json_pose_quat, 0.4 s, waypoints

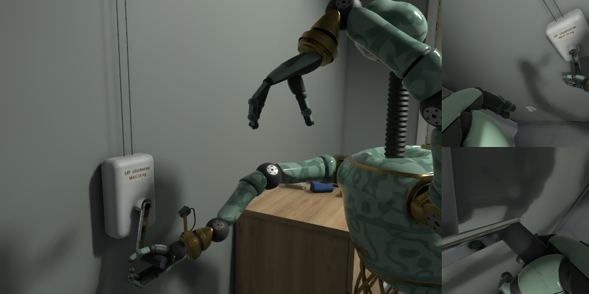R 657 -22 1026, 85 41 32, 38 -8 -92, 16, tips 21 41 99, 20 67 88, 4 71 94. L 389 123 1326, -1 0 -100, -100 -1 1, 81, tips 13 10 103, 18 -89 104, 3 -89 105. Camera 595 646 1367, -19 -97 -15, -98 19 0
{"right": {"position": [0.657, -0.022, 1.026], "rotation": [0.631, -0.529, 0.250, -0.510], "gripper": 0.016, "thumb": [0.021, 0.041, 0.099], "index": [0.020, 0.067, 0.088], "middle": [0.004, 0.071, 0.094]}, "left": {"position": [0.389, 0.123, 1.326], "rotation": [0.001, 0.710, -0.704, -0.003], "gripper": 0.081, "thumb": [0.013, 0.010, 0.103], "index": [0.018, -0.089, 0.104], "middle": [0.003, -0.089, 0.105]}}

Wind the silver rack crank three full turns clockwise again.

{"right": {"position": [0.684, 0.013, 1.116], "rotation": [0.686, -0.451, 0.248, -0.514], "gripper": 0.003, "thumb": [0.024, 0.054, 0.092], "index": [0.019, 0.068, 0.088], "middle": [0.004, 0.070, 0.094]}, "left": {"position": [0.384, 0.126, 1.328], "rotation": [0.000, 0.711, -0.704, -0.002]}}
